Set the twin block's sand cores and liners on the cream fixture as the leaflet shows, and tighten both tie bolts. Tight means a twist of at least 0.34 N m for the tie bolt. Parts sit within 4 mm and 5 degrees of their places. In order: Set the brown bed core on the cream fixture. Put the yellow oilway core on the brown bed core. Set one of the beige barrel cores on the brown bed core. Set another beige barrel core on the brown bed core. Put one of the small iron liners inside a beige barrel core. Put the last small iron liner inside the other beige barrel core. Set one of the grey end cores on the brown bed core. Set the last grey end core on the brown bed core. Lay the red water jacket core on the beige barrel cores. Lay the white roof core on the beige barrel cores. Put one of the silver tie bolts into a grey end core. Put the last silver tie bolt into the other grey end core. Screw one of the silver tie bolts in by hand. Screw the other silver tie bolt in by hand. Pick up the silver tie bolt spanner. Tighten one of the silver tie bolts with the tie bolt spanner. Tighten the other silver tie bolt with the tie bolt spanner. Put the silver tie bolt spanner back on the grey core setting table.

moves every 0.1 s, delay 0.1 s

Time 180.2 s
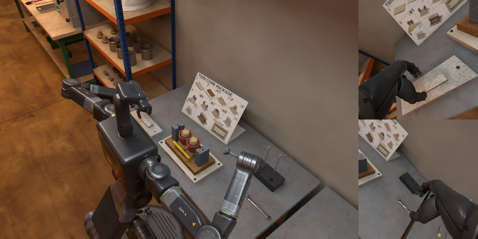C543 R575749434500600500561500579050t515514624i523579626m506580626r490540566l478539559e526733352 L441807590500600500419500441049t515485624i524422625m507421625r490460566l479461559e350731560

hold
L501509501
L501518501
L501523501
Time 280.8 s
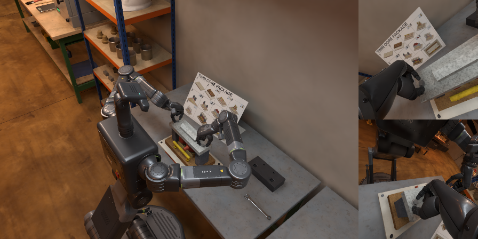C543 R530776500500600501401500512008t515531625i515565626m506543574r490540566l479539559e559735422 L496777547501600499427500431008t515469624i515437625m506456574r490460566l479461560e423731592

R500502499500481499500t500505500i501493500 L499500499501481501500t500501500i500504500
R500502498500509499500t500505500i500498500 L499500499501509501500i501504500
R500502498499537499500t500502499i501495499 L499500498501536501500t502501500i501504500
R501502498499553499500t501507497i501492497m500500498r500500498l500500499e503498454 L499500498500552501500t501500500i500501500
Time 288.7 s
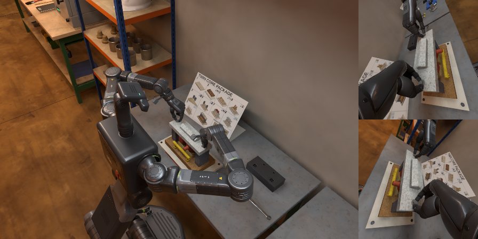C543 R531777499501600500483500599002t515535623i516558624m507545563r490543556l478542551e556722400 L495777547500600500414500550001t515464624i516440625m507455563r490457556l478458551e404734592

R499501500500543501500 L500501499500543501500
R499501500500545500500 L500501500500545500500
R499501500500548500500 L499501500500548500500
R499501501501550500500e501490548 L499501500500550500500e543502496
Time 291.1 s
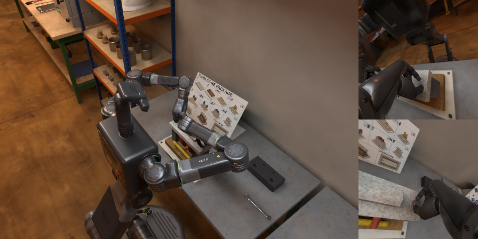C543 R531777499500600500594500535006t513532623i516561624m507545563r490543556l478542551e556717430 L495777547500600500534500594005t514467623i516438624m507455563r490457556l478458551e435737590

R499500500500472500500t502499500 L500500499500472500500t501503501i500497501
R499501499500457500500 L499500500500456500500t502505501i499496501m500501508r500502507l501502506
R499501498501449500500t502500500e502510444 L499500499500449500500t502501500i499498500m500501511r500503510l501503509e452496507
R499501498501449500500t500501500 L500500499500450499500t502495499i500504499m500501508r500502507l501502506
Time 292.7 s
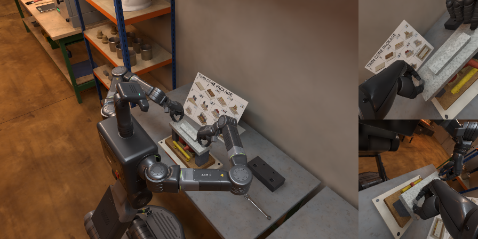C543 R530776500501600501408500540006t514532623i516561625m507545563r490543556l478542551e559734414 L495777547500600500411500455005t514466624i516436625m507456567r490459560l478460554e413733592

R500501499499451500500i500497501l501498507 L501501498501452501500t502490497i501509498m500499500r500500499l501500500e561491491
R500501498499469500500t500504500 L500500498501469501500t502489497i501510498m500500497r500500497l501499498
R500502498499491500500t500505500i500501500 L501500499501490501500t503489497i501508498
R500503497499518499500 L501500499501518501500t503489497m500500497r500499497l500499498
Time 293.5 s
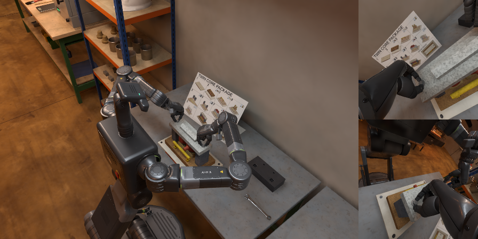C543 R530776500500600500408500538001t512534625i516558626m506543574r490540565l479539559e559734420 L495777547499600500411500454001t515464624i516441624m507456564r490458557l478458552e421732592

R501502498501550500500m500500497r500500497 L500501499500550500500t500490497i501508498m500499499
R501502498501548500500t506514495m500500497r500500497l501501498 L501501499500548500500r499499499
R500502498501545501500m500500497l501500498 L500500499499545500500
R499502498501534501500i501489496m500500497r500500497l500500498e496487485 L500500499499534499500e496499499
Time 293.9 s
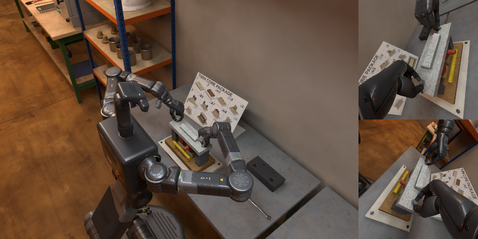C543 R531776500501600500454500589001t513535624i517557625m506544570r490540562l479540556e558730404 L495777547499600501402499522001t515463624i516440624m507455563r490457556l478458551e405733592

R499502498500517500500t506514496m500500497r500501497l500500498 L501500499499517499500
R500501499500506500500 Lt500489497i502511497
Rt508514496i501490497m500500497r500501497l500501498
R500501498
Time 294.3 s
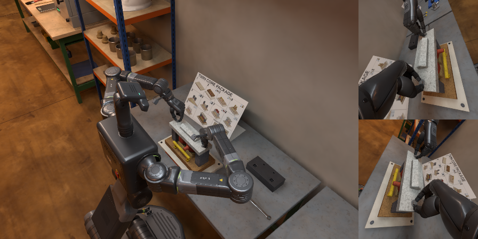C543 R530776500500600501475499597001t512534624i516556625m506544567r490541559l479540553e557727401 L495777547501600500410501543001t516464624i516440625m507455563r490457556l478458551e404733592

R499501498500503500500i501491497m500500497r500501498l500501498 L500501499500503500500
R499502498499517500500 L499501499500517501500t498488496
R499502498499532501500 L500501499500531501500
R500502498500541501500t507515495m500501499r500502499l500501499e501498507 L500501499500541501500
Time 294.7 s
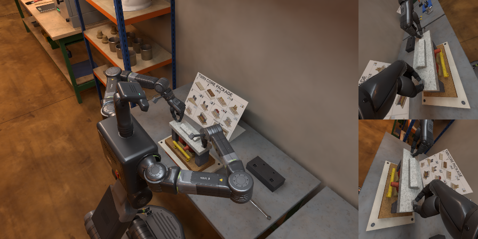C543 R530776500501600500490500600001t514534624i516557625m506544564r490542556l478541551e557726400 L495777548500600500417500556001t516463624i516440625m507455563r490457556l478458551e404733592

R500502499500544500500 L499501498500544501500
R500502499500547500500 L499501498500547501500
R500502499500550500500 L498501498500550501500t501492497i502511496
R499502499500552500500t509515495e502490551 L497501497500552501500e545503496
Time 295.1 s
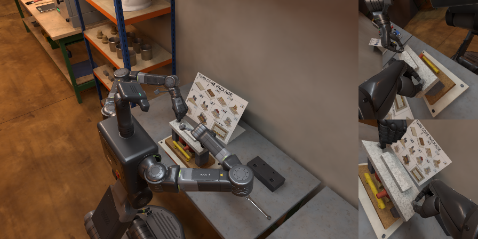C543 R531777499500600500551500586002t513534624i516556625m506545563r490543556l478542550e558724407 L496777548501600501466500594000t512461623i516440625m507455563r490457556l478458551e415736592

R497501500500552500500 L495501498500552501500
R496501501500544499500 L494500500500544501500t505492498
R495501503500525499500 L495500501500526501500
R496501503500509500500t505512497i502490496
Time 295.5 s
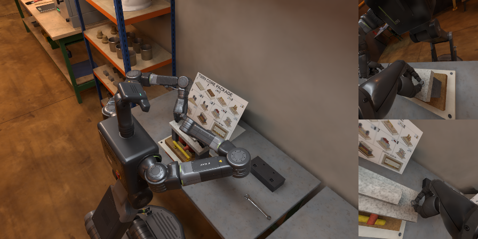C543 R531777498500600500593499538000t510536623i516555625m506545563r490543556l478542550e558721427 L496777547501600500530500595000t510461623i516442624m507455563r490457556l478458551e433738590

hold
hold
R496500503t506510497i501491497l500500501 L496500502t503494498i501505498
R496499503t506504499i500498499m500499503r500499502l501498502 L496499502t501499500i500501500
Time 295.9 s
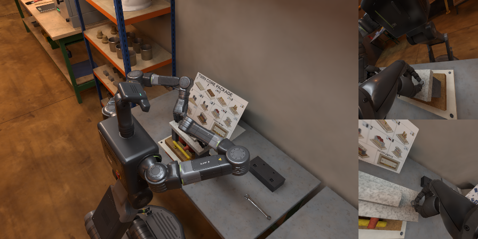C543 R531777499500600500594500535000t509537623i517555625m506545563r490543556l478542550e557721429 L496777547501600500533500594000t511461623i516442624m507455563r490457556l478458551e435738590

R496498503t506495500i499507500m500499507r500498506l500499504 L496497502t500501500i500499500
R496495502t506491501i499511501r500497509l501498508 L496495502t500502500i500499500
R497489502t507491501i499511501 L497490501t501502500i500499500
R498484501t504494501i499507501m500500502 L498484500t501502500i500499500e501490500
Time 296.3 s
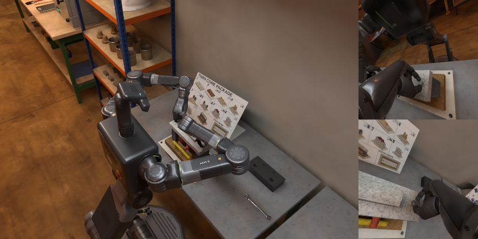C543 R530775499500600500594500535008t514530624i516563625m506544569r490540563l478540556e557721430 L495776547500600500534500594001t510463623i516439625m507455563r490457556l478458551e435737590

R499481499t501498500i499502500m500500502r500500502 L499480499t502508500i500495500m500500502r500502502l500501502
R500479498m500500502l500500501e497485497 L500479499t503508501m500503504r500501504l500501503
R500483498m500500502e497484496 L500482498t503507501m500501507r500502507l501502506
R499488499m500500502e496486499 L500488498t503504501i499499501l501501503
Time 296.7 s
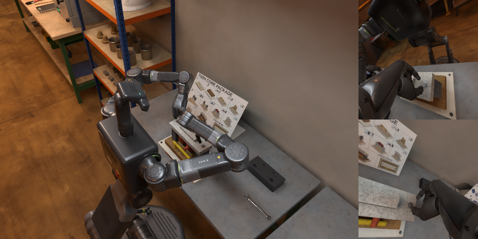C543 R530768499500600500594500535013t516527624i515567625m506544572r490540566l479539559e556717429 L495768548500600500534500594009t512470624i516435625m507457566r490458559l478459553e435734590

R499493499m500500502 L499493499m500500503r500500504l501502504
Rm500500502 Li499500500m499500502r500500502l501501503
Lm499500502r500500502
Lm499499503r500500502l500500502
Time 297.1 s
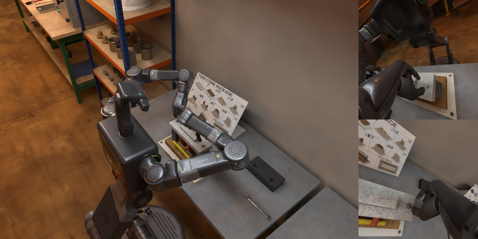C543 R530766499500600500594500535013t516527624i515567625m507543574r490540566l478539560e555713428 L495766547500600500534500594012t514473624i515434625m506457570r490459564l479461558e436732589

Lm500500502r500500502
Lm500500502
Lm500500502
R499500499
hold
R499499499 L499499498
hold
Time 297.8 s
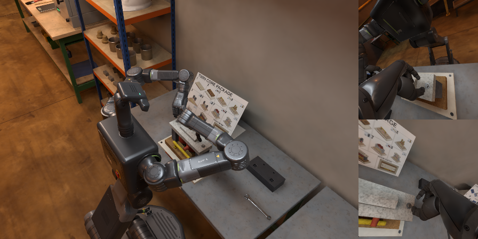C543 R530766499500600500594500535013t516527624i515567625m507543574r490540566l478539560e555713428 L495766547500600500534500594013t515473624i515434625m506457574r490459566l478461560e436732589

hold
R499499499
R499506499t500501500i501498500 L500506499t500498500
R499517499t500505499i501493498m500500499r500500499l501500499 L500517499t501494499i501504499m500500499r500500499l501500499
R499520500500489500500t499500500i500498500m499500500r499500500l501500500 L500520499500489500500t500499500i500501500m500499500r500501500l501500500
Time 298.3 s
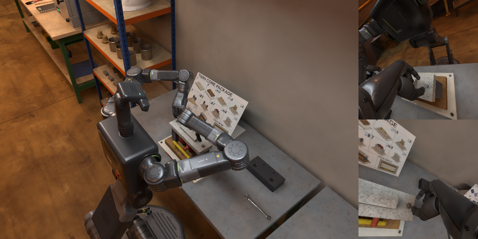C543 R530767499500600500594500535013t516527624i515567625m507543574r490540566l478539560e556713428 L495766547500600500534500594012t515472624i515434625m506457574r490459566l478461560e436733589

R499511500500470500500t500505499i501495499m500500499r500500499l500500499e506511469 L500511499500470500500t500498499i500502500
R499502498500455500500t500508498i501493498m500500497r500500497l500500497e504510452 L499502499500455500500t501494498i501505499m500500499r500500499l500500499
R499498497501449500500t500499500i499500500m500500501r500500501l500499500 L498498498500450500500t501500500i500499500m500500501r501500500l500500501
R499498497501449500500t500497501i499505501l500500501 L499498498500450499500t500496499i500503499m500500499r500500499l500500499e454494504
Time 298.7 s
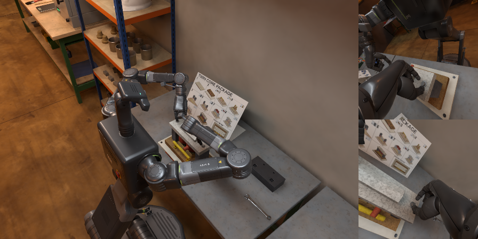C543 R530772500500600499576501565005t515532623i516560624m506543573r490540565l479539558e557718419 L496772547499600500498500600007t515468623i515436625m506456574r490460566l479461559e426735591

R500498498501452500500r500500502e497512461 L500498499500452499500t500494499i500506499m500500497r500500497l500500498
R501498500501454500500 L500498500500454499500t500491497i501510497l501500497
R501498501501454500500 L500498500500455499500t500506501i500497501m500500502r500500501l500500501
R501500500501455501500 L499500499499456500500i499493502m500500502r500500502l500500502
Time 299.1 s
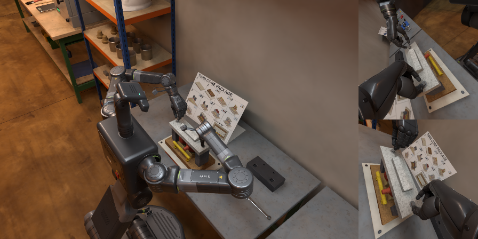C543 R530772499501600499515501599010t515529624i515564625m506543575r490540566l478539559e557723403 L495772547500600501434499575000t516462622i516442623m506457571r490460563l479461557e410732592

R501498500501456501500e503519503 L499499499499456500500m500500502
R501498499501456500500 L500498498500455499500m500500501r500500501
R500499499500455500500 L500499499500455500500t500501501r500500501
R500499500500452500500 L500498499500453500500
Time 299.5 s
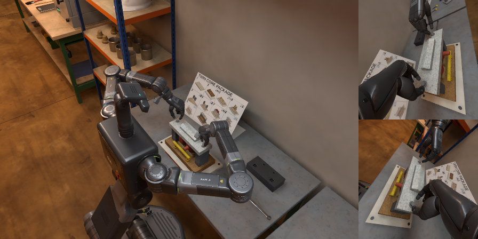C543 R530772499500600500454500589010t515529624i515565625m506543575r490540566l478539559e558730403 L495772547499600500402499521010t515471624i515436625m506457573r490460565l478461559e404731592

R499500500500451500500 L500499500500451500500
R499500500500450500500 L501499499500449500500e548487500
R500499500500449500500 L501499499500448500500
R500499500500449499500e497497546 L501499499501449500500e562483491
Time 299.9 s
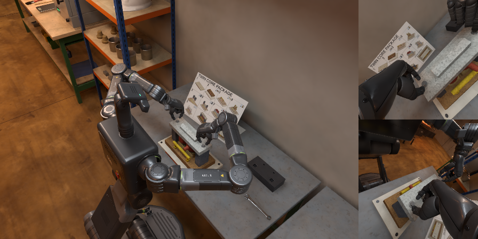C543 R530772499500600500407500538010t515529624i515565625m506543575r490540566l478539559e559735418 L495772547500600499411499454010t515471625i515436625m506457574r490460566l479461559e417727592

R500506499500462499500 L500506499501462501500e547483489
R499514499499482499500 L499514499501481501500e524492494
R499516498499495499500 L498515499e509502498
L498508499e503503499
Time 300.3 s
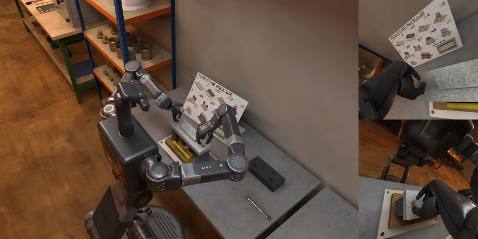C543 R530775500500600500401500486010t515529624i515565625m506543575r490540566l478539559e558736431 L496775547501600500447500415010t515471625i515436625m506457574r490460566l479461559e434722589

R499501499
L499501499t500499500
Rt500505500i500497500 Lt499495500i500504500
hold
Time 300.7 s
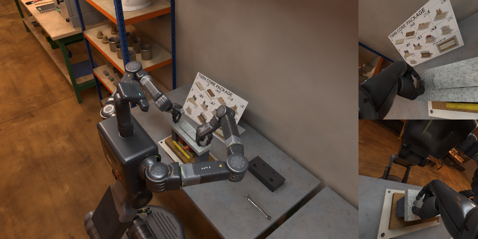C543 R530776500500600500401500485010t515529624i515564625m506543575r490540566l478539559e558737431 L495777547501600500447500415010t516471624i515436625m506457574r490460566l479461559e435722589

R500501499 Lt500494500i501505500
Ri501496500 Lt500493499i501505500
R501502500500515500500t500499500 L500502501500514501500t500493499i500500499
R501502500500536500500i501495500e504499466 L500502500500536501500t500493499i500500499
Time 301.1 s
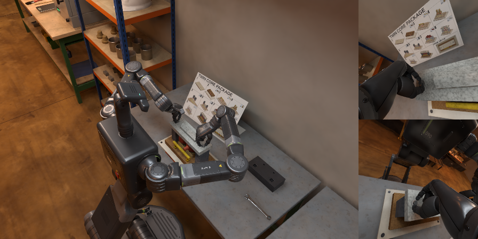C543 R530776499500600500401500485006t515532624i515563625m506543575r490540566l478539559e558737431 L495776547500600500447500415005t515468625i516439626m506457574r490460566l479461559e435722589

R500502499500550499500i500495500 L499502499500550500500i500504499
R500502499500554499500t501502500i499499500 L498502500501554499500t499491497i501509498m500500498r500500498l500500498e437512506
R501502500501553500500t501507498i500496498m500500498r500500499l501500499 L499502502501552499500t500488495i502514496m500500497r500500497l501500497e446507501
R502502500501548500500t501512497i501493497m500500497r500500497l501500497 L500502502500548500500i502515495m500500497
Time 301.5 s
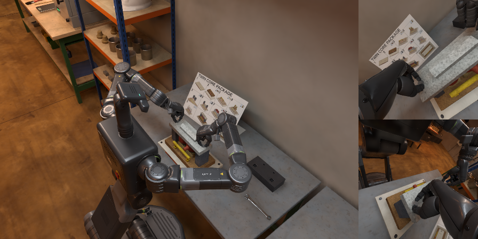C543 R529776499501600499410501544004t515531624i516557625m506543575r490540566l478539559e559736416 L495776546500600500408500460001t517463625i515439625m506457574r490460566l478461559e415726592

R502501500501545500500t502513496i502491496e496487468 L500502500499545500500t498489496m500500497r500500497l501499497
R501501500501544500500i501490497m500500497r500500497e496481475 L499502500499543500500t496489496m500500497r500500497
R501501500501543500500i501491497m500500497r500500497l501500498 L499501502500542500500m500500497l500500498e494503500
R502501500501542500500t506512497m500500497l501500498 L500501502500542500500t495490496i502512496m500500497r500500497l500500498
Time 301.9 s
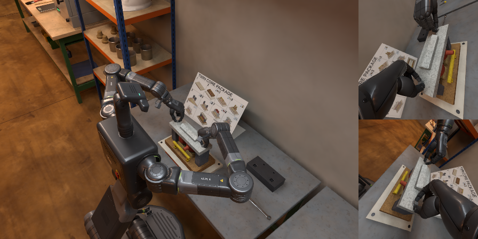C543 R530777499501600500456501590002t511534624i517557624m506543571r490540563l479539557e558730403 L495777546500600500403500524000t519462624i516442625m507456570r490460562l479460555e404728591

R503501501501542500500e500501499 L501502502500543500500e515509503
R503501501501542500500t503509497m500500497r500500497l500500498 L501502503500542500500t493492497m500500497r500499497l500499498
R504501500500546500500e505527521 L502502504500545500500t496491497m500500497l500499498
R505501500500552500500e506527537 L503502504500551501500e538511500
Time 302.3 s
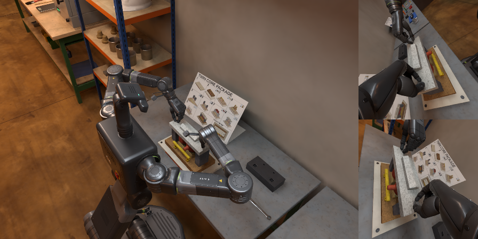C543 R529777499500600500513500599000t514535624i517558625m506544568r490540560l479539555e557728402 L494777546500600501433500574000t520461623i516442625m507456567r490460559l479460553e409731592

R505501500500545500500t499507498m500500497r500501498l500501498 L504502502499543500500m500499497r500499499l500499499e538510499
R504501499500524499500 L503502501499523500500e521507499
R503501498500508499500m500500497
Rt500510497m500501498r499501499l500501499 Lt493495498r499499499
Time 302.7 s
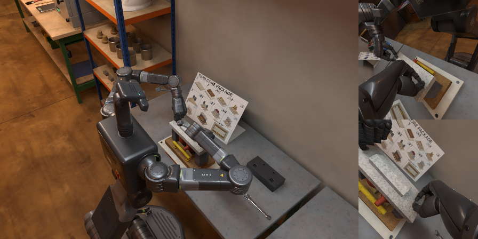C543 R529777500500600501563500578000t517537623i517557625m506544565r490540558l479540552e559734414 L495777547500600499481501598000t522458622i516442625m507455563r490459557l478459551e421734592

hold
R502500499500500500500 L502499499
Rt499509497r500502499l500501499
R502500499
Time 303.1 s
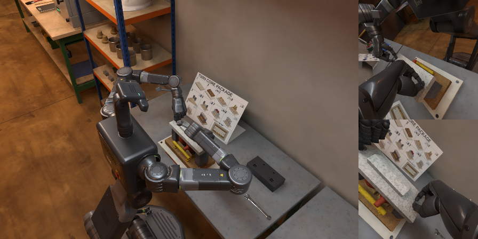C543 R529776500501600501564499577000t517537623i517558625m506545563r490541557l478541551e559734415 L494777547500600500482500598000t521458622i516443625m507455563r490458556l478458551e421734592

hold
Rt500508497i501492497 Lt495495498i501509497r500499499
Rt500503499i500497499 Lt498498499i501504499
Rt500499500i500501500 Lt500501500i500499500r500501500
Lt500501500r500501500
Rt500498500i500502500 Lt499502500i499498500
Rt500498500i500503500 Lt499503500i500498500
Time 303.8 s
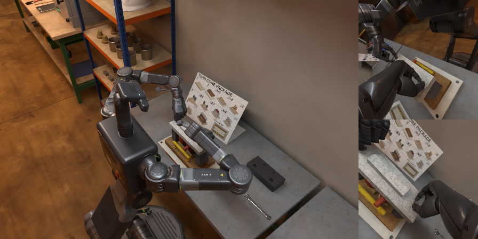C543 R529777500500600501563499577001t518536623i517558625m506545563r490543556l478542551e559734415 L495777546500600500482500598000t523460622i516442625m507455563r490458556l478458551e421734592

Rt499496500i499506500m500500501r500499501l500500501 Lt498506501i500495500m500500501r500500501
Rt498494501i498508501m500500502r500498503l500498504 Lt494511501i499492500m500500502r500501504l500500503
Rt497492501i498508501m500499507r500498506l500499503 Lt492513502m500501507
Rt497492501i498507501m500499505r500500505l500499504 Lt491512501i499497500m500501505r500501507l500501503
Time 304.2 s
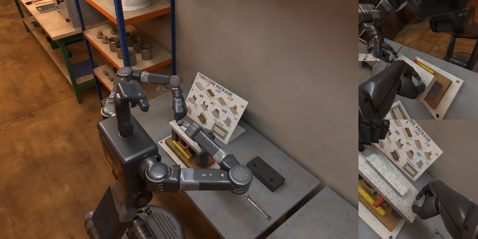C543 R530777500500600501564499577008t517531624i516564625m506545564r490541558l478541553e559734415 L495777547500600500482500598007t519468623i515435625m507455564r490459558l478459553e421734592

Rt497493500m500497505r500500503 Lt497505501m499501507l501503504
Rt498495500i499504500m500499504r500500502l501498504 L499499499t500499500m499500505r500500504l501503504
Ri499502500r500500502 Lm500500505r500500502
Rt500502500i500498500m500502504r500499504l501499503 Lt501498500m500500502r500500502
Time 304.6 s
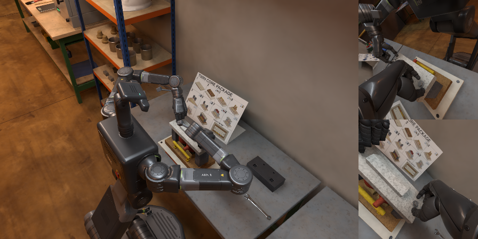C543 R530776500500600501564499577016t514525624i515569625m506542571r490541563l478540557e559734415 L495777547500600500482500598014t515474624i515433625m506457572r490460564l479461558e421734592

Rt501509499i501491499m500501501r500500501l501500501 Lm500500502l500500501
Rt502514497i502486497m500500498r500500497l501501498 Li500499500l500499502
Rt502513497r500500497 Lt501495499i501504499m500499500l500499501
R501499498t501509498i501491497m500500497r500500497 L500500500t501490498i501509498m500500497r500500497l501499498
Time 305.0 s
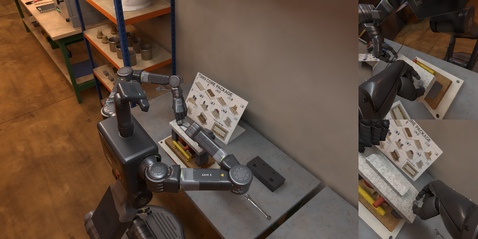C543 R530777500500600501564499577003t515533623i516559624m507543571r490541563l479540557e559734415 L495777547500600500482500598013t515473624i515433625m506457574r490460566l478461559e421734592

R502499497500501500500t500504500i500498500m500500497r500500497l500500498 L500499501t501488497i502512497
Rt500500501i500501501m500500497l500500498 L500497500t499504501i499497501m500500501r500500501l500500501
R501499498t499501500i500500501m500500497r500500497l500500498 L500493499t499508502i499493502r500500502l500500502
Rt499503499i501497499m500500497r500501498l500501498 L500488499t499510502i498493502
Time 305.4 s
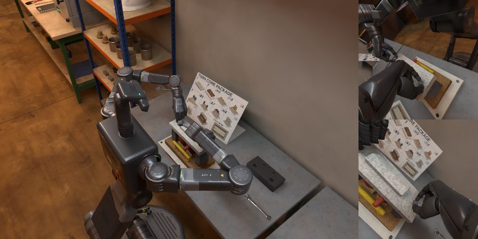C543 R530777499500600501564499577003t516534623i516560624m507543568r490541560l479540554e559734414 L495776547500600500482500598005t515467623i516438624m506457572r490460565l479461558e421734592

R500499498500508500500t499505498i501496498m500500497r500501498l500501498 L500483499t500504501i499497501
R500500499500527500500t499506498i501495498r500501498l500501498 L500480498t500501500i499500500
R499499499500544500500t498502499i500499499m500501498e497480549 L500480498t500499500i500501500
R499499500500552500500t498500500r499501499e492459555 L499484499500501500500e503495500
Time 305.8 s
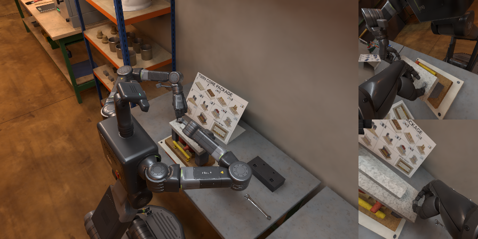C543 R530777499500600501581500558002t515534623i517559624m507543565r490542557l478541552e559734419 L495769547500600500482500598014t515474625i515433626m506456574r490460566l479461559e421732592

R500499500500546499500t500501500i500499500e488455546 L499489500e502496499
R500498499499527499500t502503499i500497499m500501500 Le500497500
Rt504506499i500496499
R500499498m500501499r500501499l500501499
